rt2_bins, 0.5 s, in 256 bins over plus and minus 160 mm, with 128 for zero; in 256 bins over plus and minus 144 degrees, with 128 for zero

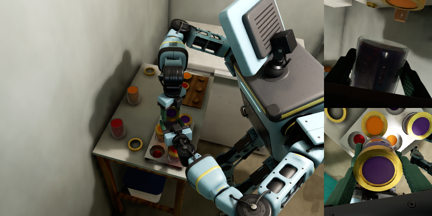R 463 -61 254, 1 0 -100, -87 -49 -1, 69. L 464 -66 194, 7 -98 -20, 100 7 0, 67. Base. Camera 666 602 1054, -16 -65 -74, -97 23 1

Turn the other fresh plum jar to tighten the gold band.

0 128 128 127 129 128 81 121 128 128 128 128 128 128 107 128 128 128
